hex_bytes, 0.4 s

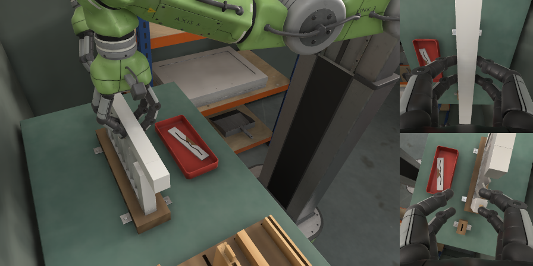R -187 377 601, 35 86 -36, -72 0 -70, 40, tips 18 -28 147, 18 28 146, -18 28 147, -18 -28 147. L -112 367 401, 1 100 -1, -87 1 -49, 23, tips 18 19 146, 18 -19 146, -18 -19 145, -18 20 146. Base. Camera 613, 4 69 72, 100 -6 0

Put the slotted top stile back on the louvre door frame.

5796A7666800800800AEE8008008008008008008008008008008008004AC7FD88A81F7F67FFF0D800800800800800800800800800800800800800800800
